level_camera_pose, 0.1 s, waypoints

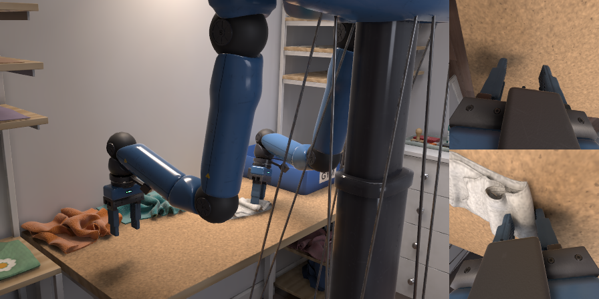R 122 594 1527, -14 95 -29, 41 32 85, 37. L -260 523 1144, 0 100 0, 71 0 70, 54. Base. Camera 615, 0 26 97, 100 -1 0
R531648632486595471541532585037 L435631536500600500571500570054 B500500500

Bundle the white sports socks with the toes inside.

R530649631483592465540539583024
